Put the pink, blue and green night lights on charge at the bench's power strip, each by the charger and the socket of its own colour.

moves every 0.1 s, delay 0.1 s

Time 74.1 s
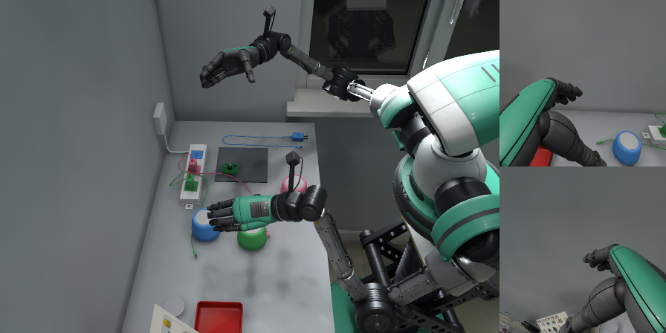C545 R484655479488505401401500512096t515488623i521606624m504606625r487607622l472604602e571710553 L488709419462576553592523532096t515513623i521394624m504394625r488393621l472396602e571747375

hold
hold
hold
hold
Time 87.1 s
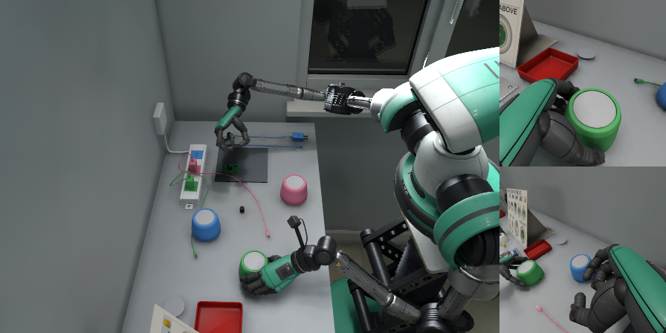C545 R488731494536565433413497451010t517529607i518565607m506543575r490540566l478539559e571724547 L502770414456577547573500568083t516502624i522403625m504404625r488411622l473412610e611765370

Lt500511498i500493499m500491499r500484500l499485494
Li500495499m500494500l500490495
R495499504499503499500 L501497498t500504499m500497500r500494499l499492496
R486498510499507496500 L503492497l499495497
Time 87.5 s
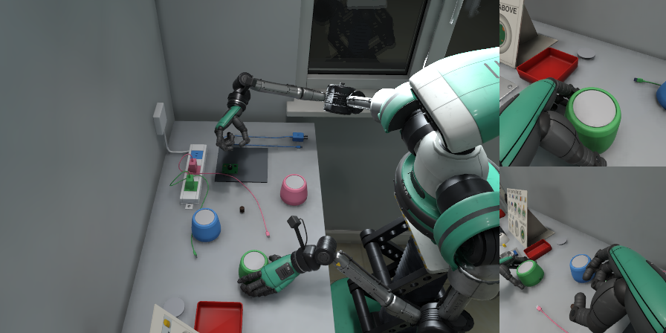C545 R488731494536565433413497451010t517529607i518565607m506543575r490540566l478539559e571724547 L502770414456577547573500568096t516511623i522397625m504395625r488395622l473401605e611765370

R476497519497512493500 L506484493l499495497
R467497526495517491500 L509476490t500499500
R467499528494517492500 L512469489500501500500
R473500523495513494500 L514465491500503500500
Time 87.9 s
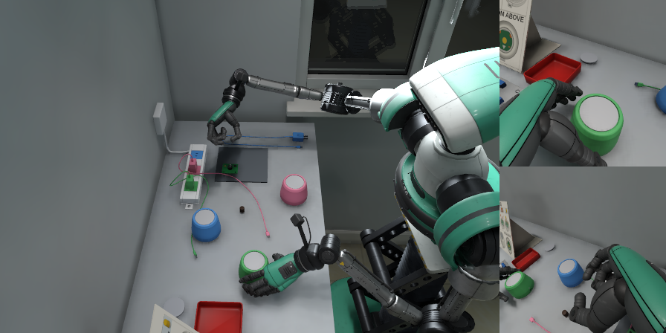C545 R478730501530559425406503465010t517529607i518565607m506543575r490540566l478539559e568722545 L504764412456577547573500568096t515513623i522394624m504394625r488393621l473399604e612764369

R484500515497508497500 L513470503501510499500
R493500506 L511480521501519498500e488495490
R499500502500501500500 L509491538502527498500e484494491
R500500500 L508497548502531497500
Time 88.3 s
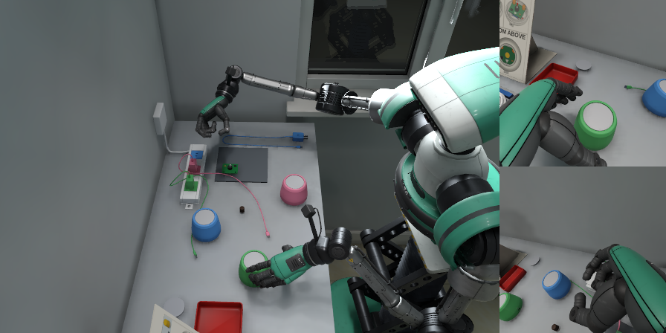C545 R471730507523554419403507477010t517529607i518565607m506543575r490540566l478539559e564720543 L509753414464577553582498558096t515512623i522394624m504394625r488393621l473399604e609763366

L507500552502534497500
L507499552501535499500
L508499551501535500500
L509498551500535500500
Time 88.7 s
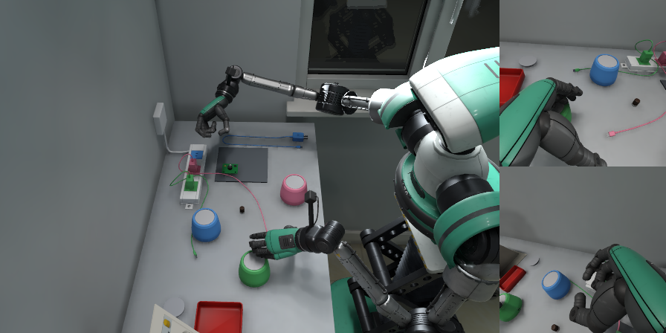C545 R471730507523554419403507477010t517529607i518565607m506543575r490540566l478539559e564720543 L514752434494577564599494516096t515512623i522394624m504394625r488393621l473399604e600761365

L509497552500535500500
L509497553501535500500e458479506
L507498552501534501500e452470501
L504498550501534502500e450463504
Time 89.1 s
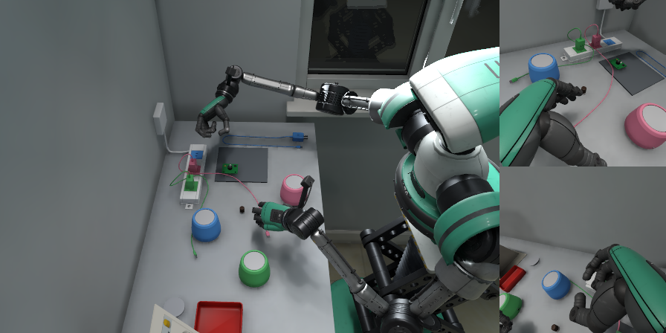C545 R471730507523554419403507477010t517529607i518565607m506543575r490540566l478539559e564720543 L519752455526576559594494467096t515512623i522394624m504394625r488393621l473399604e585755369

L503498550502534502500e453463517
L502498549503534503500e461467534
L501499544503529503500
L501499536502523502500e480477540
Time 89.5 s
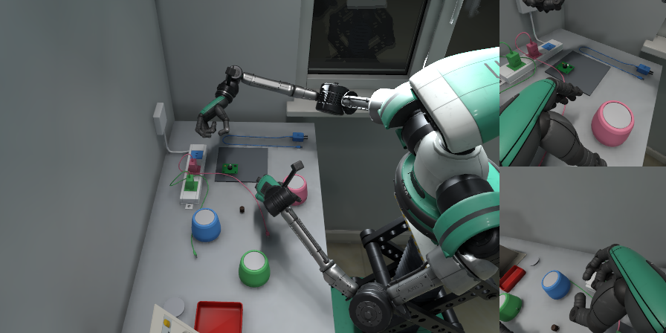C545 R471730507523554419403507477010t517529607i518565607m506543575r490540566l478539559e564720543 L521751474549576542568497427096t515512623i522394624m504394625r488393621l473399604e566741375

L502500522501514501500e487483524
L501499509
hold
hold
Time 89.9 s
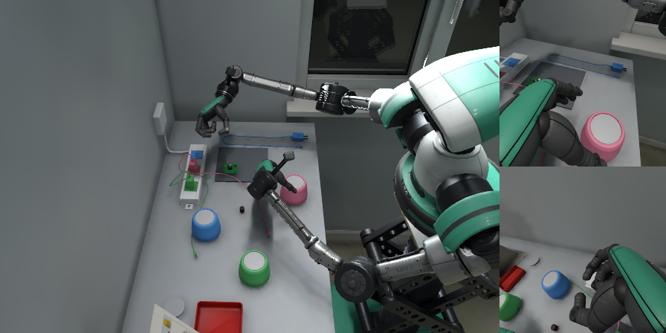C545 R471730508523554419403507477010t517529607i518565607m506543575r490540566l478539559e564720543 L522751484556577532550499413096t515512623i522394624m504394625r488393621l473398604e561734386

hold
hold
hold
hold
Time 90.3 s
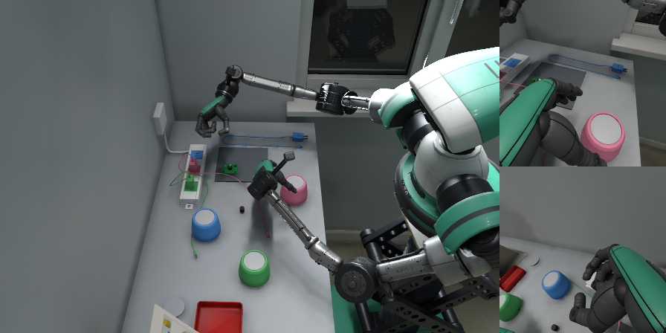C545 R471730507523554419403507477010t517529607i518565607m506543575r490540566l478539559e564720543 L522751483556577532550500414096t515512623i522394624m504394625r488393621l473398604e561734386

hold
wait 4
L503509502e500501497
L507518503e501502494
L510527505e505507495
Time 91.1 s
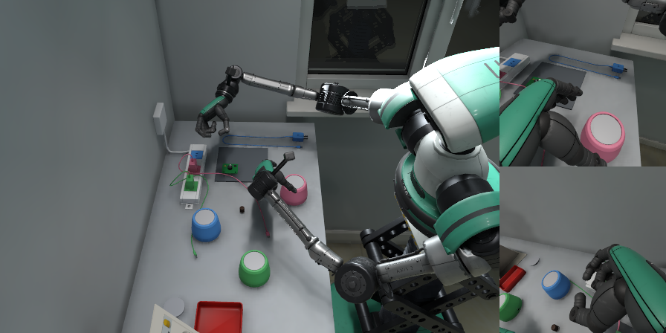C545 R471730507523554419403507477010t517529607i518565607m506543575r490540566l478539559e564720543 L522752484556577532550500414096t515512623i522394624m504394625r488393621l472398603e561734386

L512530506e508511499
L513531507
L512526507
L509520505
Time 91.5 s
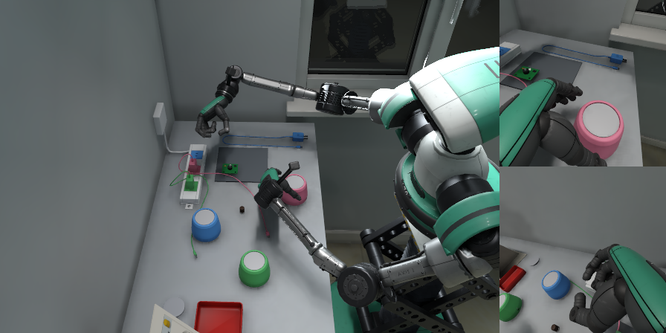C545 R471730507523554419403507477010t517529607i518565607m506543575r490540566l478539559e564720543 L526764486556576532550500414096t515512623i522394624m504394625r488393621l472398603e564738385

L507514504
L504507502
hold
hold
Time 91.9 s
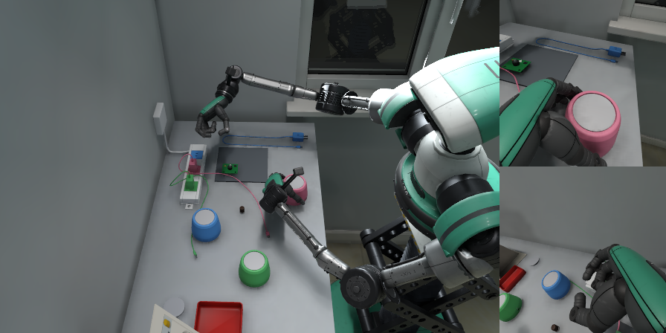C545 R471730507523554419403507477010t517529607i518565607m506543575r490540566l478539559e564720543 L529770488556576532550500414096t515512623i522394624m504394625r488393621l472397603e566741386

Lt500491502i499503501m500503500r500503500l500503502
Lt500489502i499505501m500505500r500506500l500505502
Lm500505500l500504502
Lt500497500i500506500m500505500r500505500l500501501
Lt500502500i500505500m500505500r500506500l500502501
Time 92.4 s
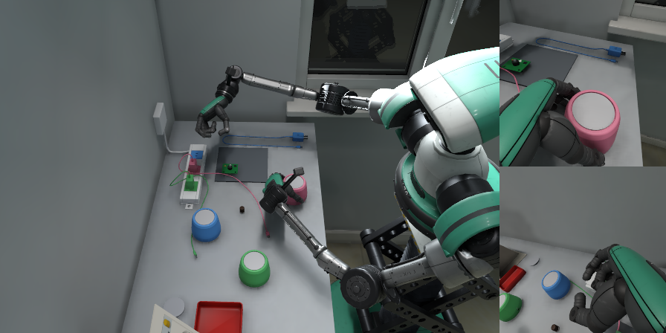C545 R471730507523554419403507477010t517529607i518565607m506543575r490540566l478539559e564720543 L529770488556577532550500414089t515503625i521399625m504398625r488398621l472402605e566741386

Li500505500m500505500r500506500l500502501
Li500505500m500505500r500506500l500505502
Li500505500m500505500r500506500l500505502
Li500505500m500505500r500506500l500505502
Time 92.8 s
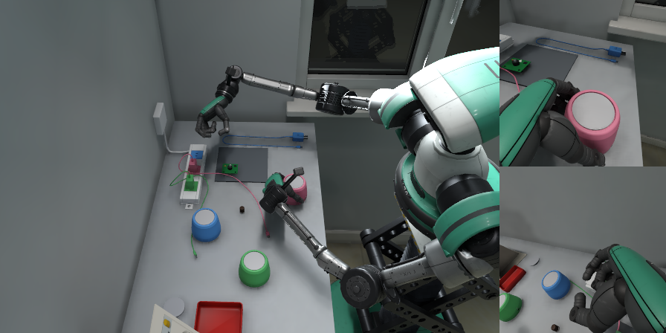C545 R471730507523554419403507477010t517529607i518565607m506543575r490540566l478539559e564720543 L529770488556577532550500414085t515505624i521406625m504404625r488406621l473406607e566741386

Li501500500m500505500r500506500l500505501
Li500499500m500505500r500505500
Lt500491502i500505501m500502500l499500500
Lt500470501i500516500m500506499l500498500
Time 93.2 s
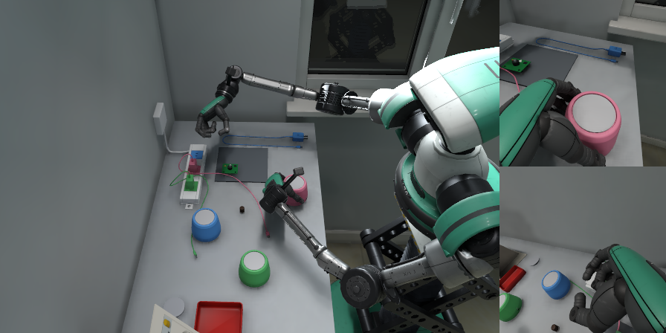C545 R471730507523554419403507477010t517529607i518565607m506543575r490540566l478539559e564720543 L529770488556577532550500414083t515506624i521407625m504409625r488413621l473414610e566741386

Lt502451496i499525498m500512498
Lt502446493i499529497m500515498
Lt502449493i499530497m500516498r500506500
Lr500508500
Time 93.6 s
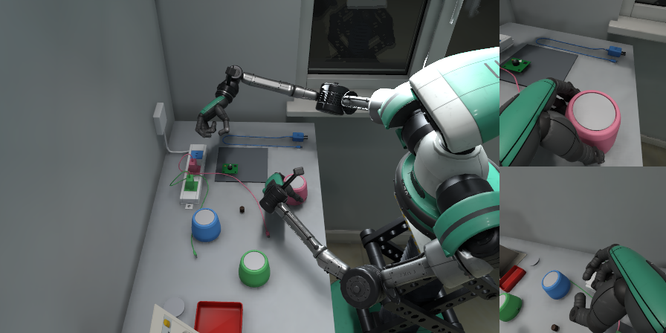C545 R471730507523554419403507477010t517529607i518565607m506543575r490540566l478539559e564720543 L529770488556577532550500414077t516501625i521408625m504409625r488415621l473412610e566741386

Lr500505500
Lr500501500
Lr500499500
L500496500t501449493r500501500
L500491499r500504500
L501486496501497500500
L502485491500492500500
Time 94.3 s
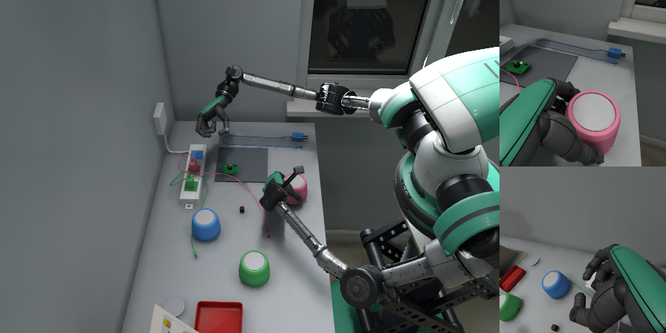C545 R471730507523554419403507477010t517529607i518565607m506543575r490540566l478539559e564720543 L529768488556577532551500414077t515501625i521409625m504409625r487415622l473412610e565740385

L503489483500484500500
L504494475500476500500r501502500
L506499470500471500500
L507500468500470500500
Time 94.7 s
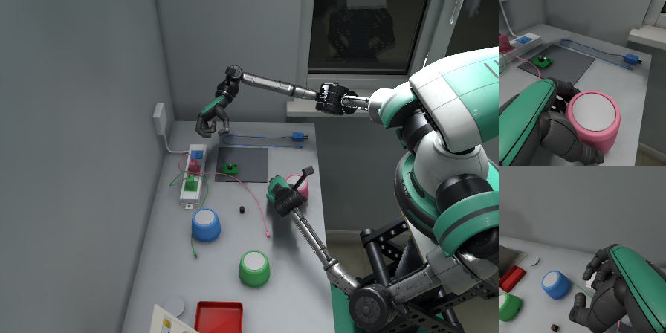C545 R471730507523553419403507477010t517529607i518565607m506543575r490540566l478539559e564720543 L530764480545577545571500430077t515501625i521409625m504409625r487415622l473412610e569744374

L507500469500469499500r500504500
L507500469501469499500
L507501470501469499500
L507502469500468499500
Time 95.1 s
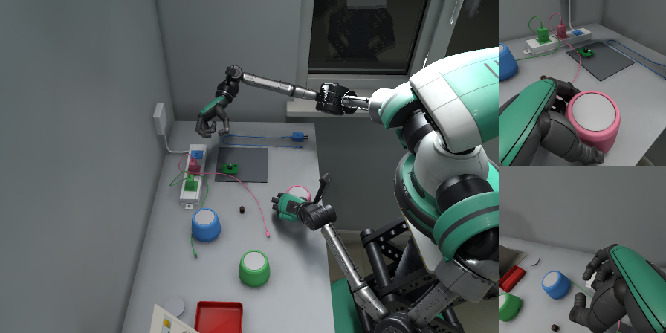C545 R471730507523553419403507477010t517529607i518565607m506543575r490540566l478539559e564720543 L532764468521577561594501466077t515501625i521409625m504409625r487415622l473412610e583750360

L507501469500468499500t502450493r501502500
L507501468500468500500
L507502467499468500500
L507503467499469499500r500504500e533511506
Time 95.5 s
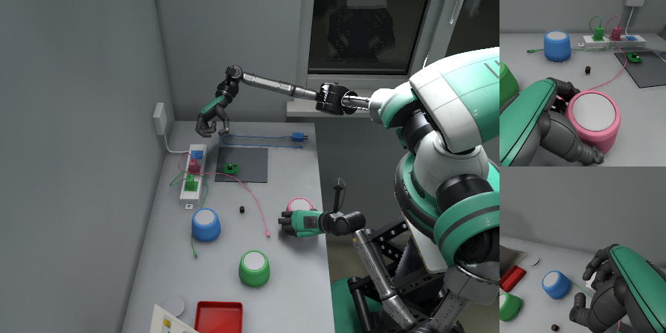C545 R471730507523554419403507477010t517529607i518565607m506543575r490540566l478539559e564720543 L534765455493576564599501511077t515501625i521409625m504409625r488415622l473412610e599758357

L506504472500473499500e526508506
L505506478500478499500
L503510486499486499500
L502512494m501516499r501502500
